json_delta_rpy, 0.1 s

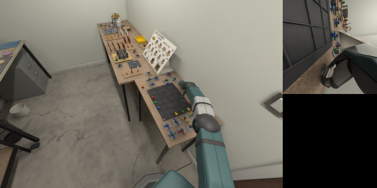R 711 537 9, 63 -10 -77, 15 99 0, 21, tips 15 21 124, 15 71 126, 6 44 74. Base. Head 52 50. Camera -13 234 732, 39 51 -77, 79 -61 0

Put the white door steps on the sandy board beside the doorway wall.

{"arm": {"grip": 0.05, "thumb": {"thumb_x": 0.0, "thumb_y": 0.4, "thumb_z": -0.9}}}
